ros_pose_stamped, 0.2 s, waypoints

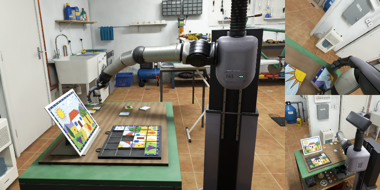R -31 -790 840, 0 0 -100, -11 -99 0, 63, tips 13 2 105, 20 77 105, 5 77 105, -8 34 55. Base. Camera 1198 -40 1266, -91 -32 -27, -33 94 -4
pose: {position: {x: -0.0308, y: -0.7899, z: 0.8402}, orientation: {x: -0.998, y: 0.056, z: -0.001, w: 0.001}}
gripper: {position: 0.0626}
thumb: {thumb_x: 0.0125, thumb_y: 0.0017, thumb_z: 0.1046}
index: {index_x: 0.0197, index_y: 0.0767, index_z: 0.1053}
middle: {middle_x: 0.0054, middle_y: 0.0771, middle_z: 0.1053}
ring: {ring_x: -0.0084, ring_y: 0.0336, ring_z: 0.0553}
base: {forward: 0.0000, left: 0.0000, turn_left: 0.000}

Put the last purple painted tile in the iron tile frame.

pose: {position: {x: -0.0313, y: -0.7895, z: 0.8265}, orientation: {x: -0.998, y: 0.056, z: -0.001, w: 0.001}}
thumb: {thumb_x: 0.0126, thumb_y: 0.0017, thumb_z: 0.1047}
index: {index_x: 0.0197, index_y: 0.0767, index_z: 0.1052}
middle: {middle_x: 0.0053, middle_y: 0.0775, middle_z: 0.1052}
ring: {ring_x: -0.0082, ring_y: 0.0340, ring_z: 0.0551}
base: {forward: -0.0001, left: -0.0001, turn_left: 0.000}
